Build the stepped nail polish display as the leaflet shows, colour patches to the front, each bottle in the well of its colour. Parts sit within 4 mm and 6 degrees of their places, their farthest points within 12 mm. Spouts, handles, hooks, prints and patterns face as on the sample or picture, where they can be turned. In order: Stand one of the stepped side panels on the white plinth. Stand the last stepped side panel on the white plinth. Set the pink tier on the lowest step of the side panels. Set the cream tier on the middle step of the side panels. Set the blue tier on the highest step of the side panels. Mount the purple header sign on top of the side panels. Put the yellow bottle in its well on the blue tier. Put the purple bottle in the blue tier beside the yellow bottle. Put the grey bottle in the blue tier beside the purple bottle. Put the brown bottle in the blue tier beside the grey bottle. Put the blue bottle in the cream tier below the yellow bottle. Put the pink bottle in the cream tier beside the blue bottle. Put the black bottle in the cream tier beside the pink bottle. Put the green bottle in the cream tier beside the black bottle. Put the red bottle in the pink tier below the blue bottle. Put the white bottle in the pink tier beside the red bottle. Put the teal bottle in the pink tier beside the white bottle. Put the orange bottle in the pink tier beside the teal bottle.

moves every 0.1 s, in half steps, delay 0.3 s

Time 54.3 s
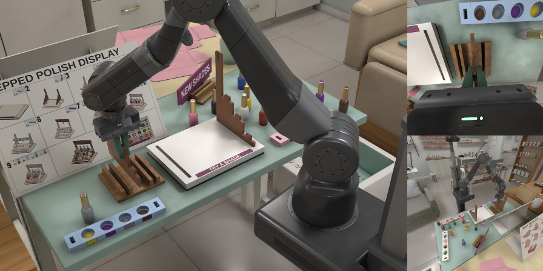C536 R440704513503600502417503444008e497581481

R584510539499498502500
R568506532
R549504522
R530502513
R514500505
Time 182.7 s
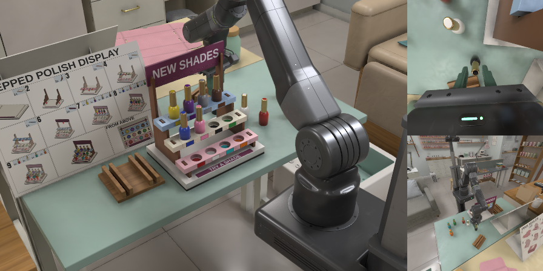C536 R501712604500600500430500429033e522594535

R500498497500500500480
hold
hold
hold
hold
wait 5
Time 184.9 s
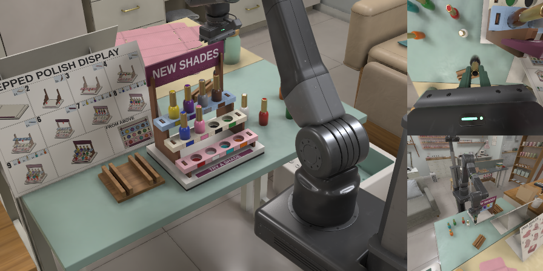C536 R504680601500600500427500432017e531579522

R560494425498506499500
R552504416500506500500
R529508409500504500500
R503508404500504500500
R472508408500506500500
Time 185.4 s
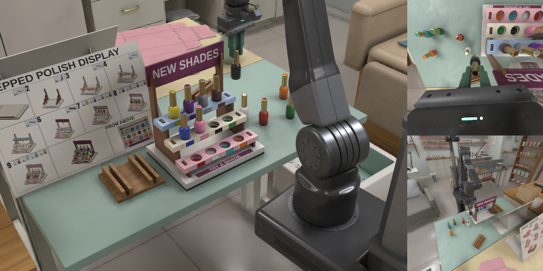C536 R518670585500600500424500435017e541568507

R447508414500506500500
R431512422498504499500
R424520429500504500500
R428530442499504502500
R443540459499504502500
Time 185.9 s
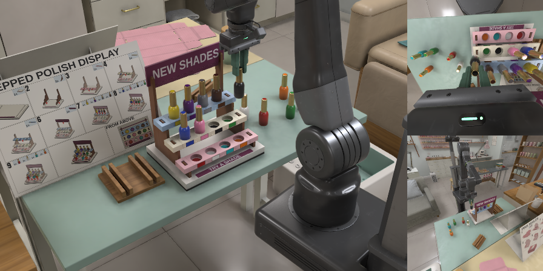C536 R518673564500600501421500439017e545561491

R463542476
R480534490
R494518498
R500506500
hold
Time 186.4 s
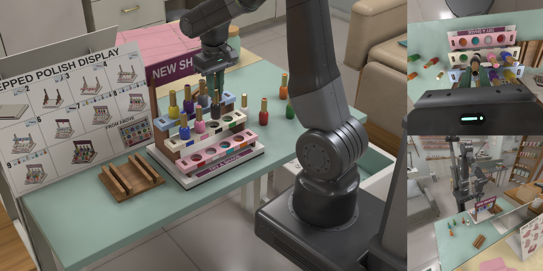C536 R500682548500600500419500442017e538562489

hold
R502508501
R500516503
R500518503
R500516500
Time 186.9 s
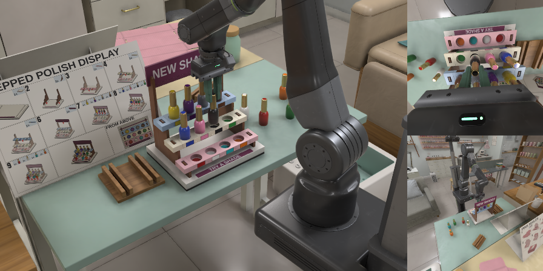C536 R499685548500600500419500442017e536563490

R501514498
R501510498
R501504498
hold
hold
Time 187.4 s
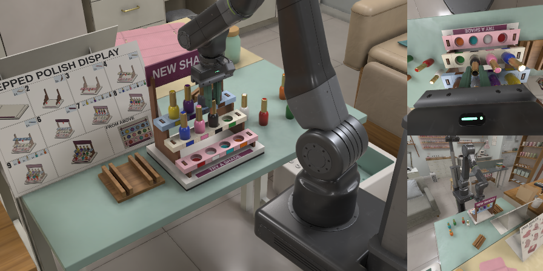C536 R499689548500600500419500442017e534565493

R501500498500500500516
hold
hold
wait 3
R501488498
R503472500
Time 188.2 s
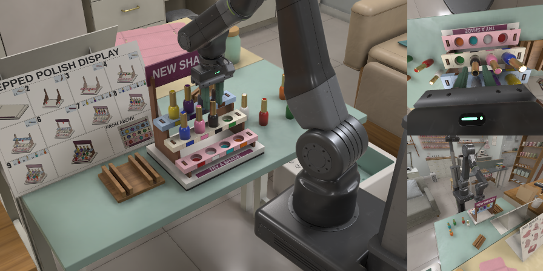C536 R499690548500600500419500442033e533565493

R509450502
R517432508
R531428519
R550440533
R566462546
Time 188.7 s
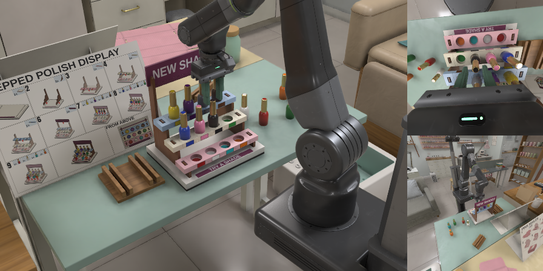C536 R499684549500600500419500442033e536563491

R578482552
R580502556
R582516558
R580528556
R580536554
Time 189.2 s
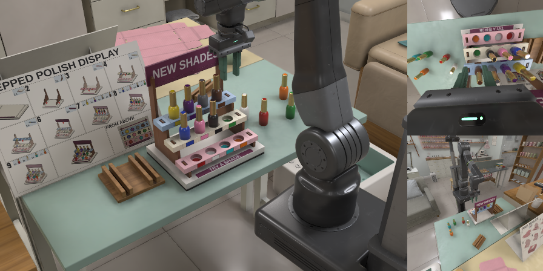C536 R513671558499600500419500442033e546561489

R577544551
R572550550
R571554549
R569556548
R566560546
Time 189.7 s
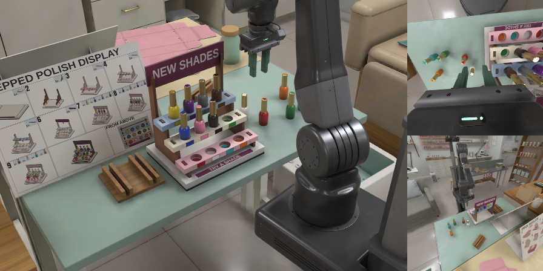C536 R535679574499600500419499442033e548564501

R566562543
R560558541
R552550535
R539538525
R526524515
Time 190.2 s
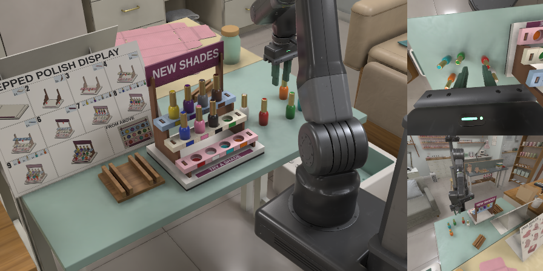C536 R553695587499600500419499442033e551573520

R514512508
hold
hold
hold
hold
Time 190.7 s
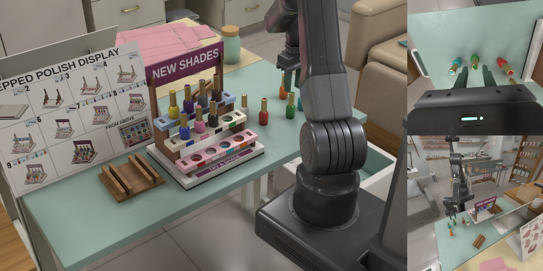C536 R563705594500600500419500442033e555579530

R500516497
R498532499
R498534499
R500526497
R500514497
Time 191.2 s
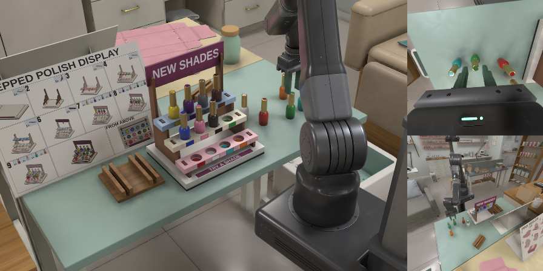C536 R563708594500600500419500442033e555580531

hold
R500498497
hold
R500498497500500500480
hold
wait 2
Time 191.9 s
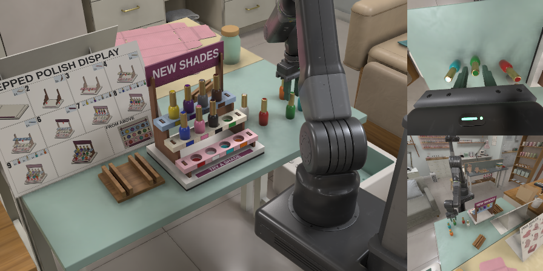C536 R563713594500600500419500442033e554583535

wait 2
R498494496
R498480493
R495462486
R484446465
R469440441
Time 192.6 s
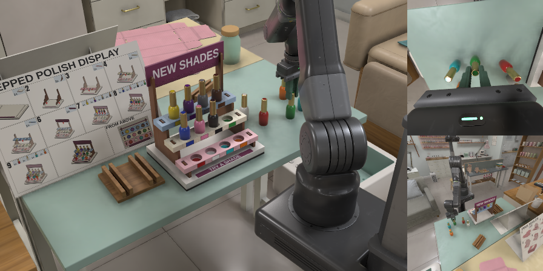C536 R563712594500600500419500442017e554583535

R458442423
R455450415
R449454415
R442456418
R433456426
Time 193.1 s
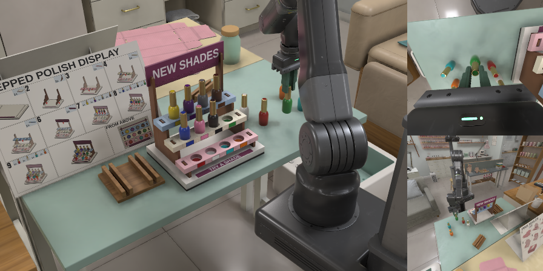C536 R557700583500600500419500442017e552572520

R423454436
R415454450
R409456461
R405462470
R401470477
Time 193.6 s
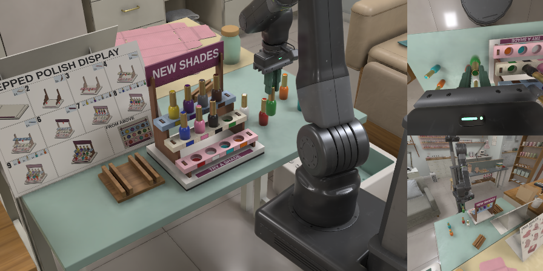C536 R540688563500600500419500442017e549563498

R411490485
R428512492
R456524499
R480524503
R496512502
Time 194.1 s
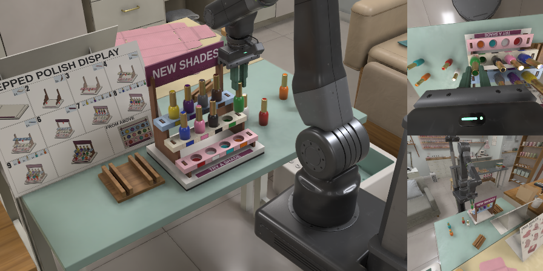C536 R515680555500600500419500442017e544561490

R500502500
hold
hold
R502508501
R500516503
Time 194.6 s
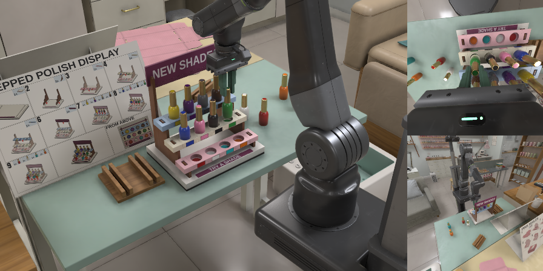C536 R509684555500600500419500442017e540563493

R502518501
R501516498
R501514498
R501512498
hold
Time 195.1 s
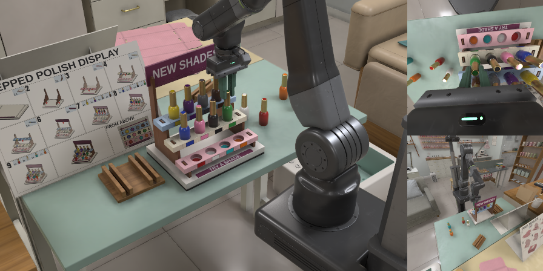C536 R509688556500600500419500442017e538564495

hold
hold
R501500498500500500516
hold
hold
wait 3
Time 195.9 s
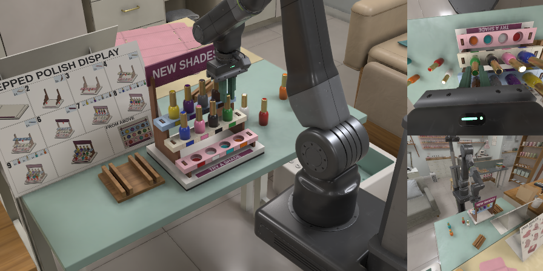C536 R509690556500600500419500442017e537565497

R501488498
R501468498
R504444501
R511422509
R526422522
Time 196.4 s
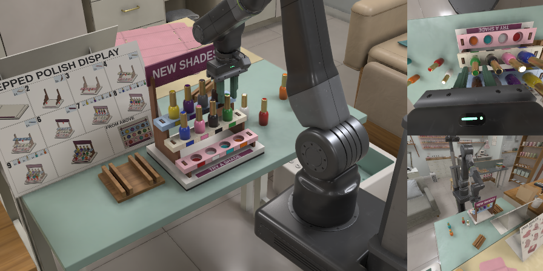C536 R509689556500600500419500442033e537565496

R544444538
R555482550
R562522557
R561552559
R559572555
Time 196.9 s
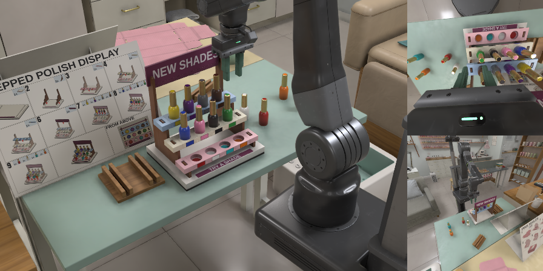C536 R513673559500600500419500442033e545561490

R552580550
R550584546
R545582540
R537574534
R528556526
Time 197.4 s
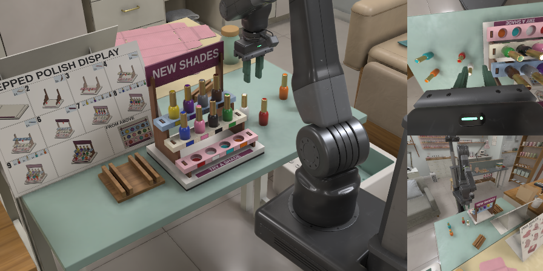C536 R529684574500600499419499442033e544567507

R519538515
R511520506
hold
hold
R500498497
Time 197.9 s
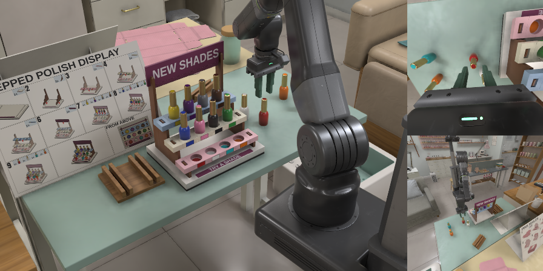C536 R539704585500600500419499442033e543576523

hold
R501508498
R500524500
R498534499
R498532499
R500520497
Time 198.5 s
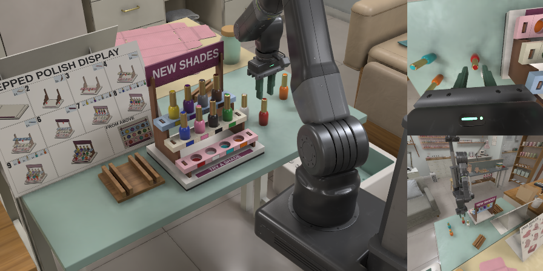C536 R540706585500600500419500442033e543577524

R501508498
hold
R500498497
hold
hold
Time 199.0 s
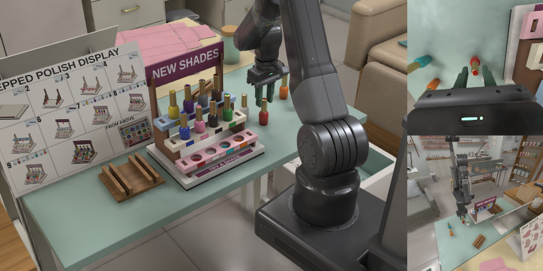C536 R540713585500600500419500442033e542580529

R501498498502500501480
hold
hold
R500498497
hold
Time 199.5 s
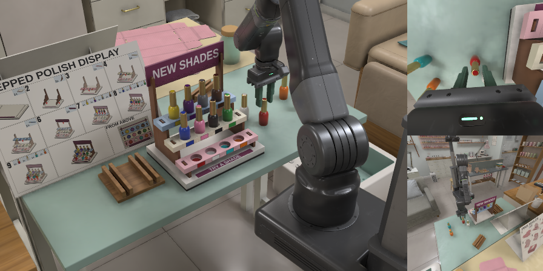C536 R540713585499600500419500442033e542580529

hold
R500496497
R501480496
R500458493
R500434477
R497422458
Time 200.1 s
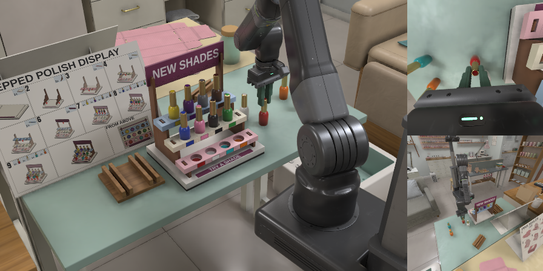C536 R540712585499600500419500442017e542580529

R495430431
R494448410
R492468398
R492482393498500499500
R486490391
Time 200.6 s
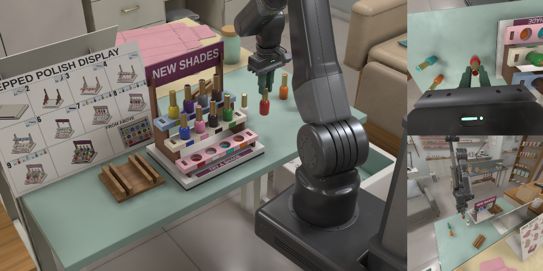C536 R539697577499600501419500442017e545570514

R476494393
R461494400
R445494410
R428496422
R414496434
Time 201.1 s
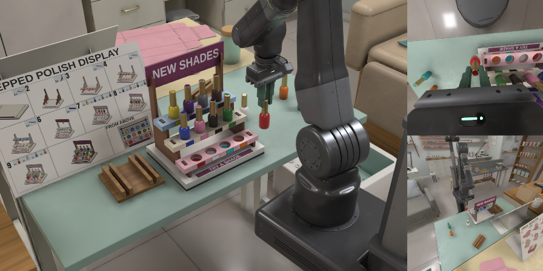C536 R535692549500600501419500442017e548561492

R402494450
R396496465
R392498473
R394500477
R405506480
